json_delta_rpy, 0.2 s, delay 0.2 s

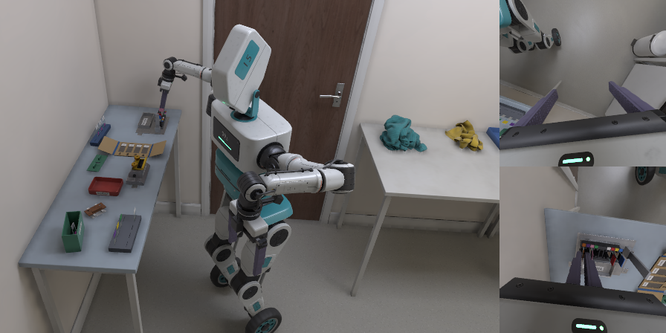R 85 -804 85, 18 -12 -98, 55 84 0, 8. L 351 489 313, 0 0 -100, 0 100 0, 128. Base. Camera 837 1172 1262, -46 -66 -60, -85 52 7

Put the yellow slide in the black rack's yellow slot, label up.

{"right": {"position": {"x": 0.8, "y": 0.8, "z": 14.9}, "rotation": {"roll": 0.0, "pitch": 0.0, "yaw": 0.7}, "grip": 0.07}}
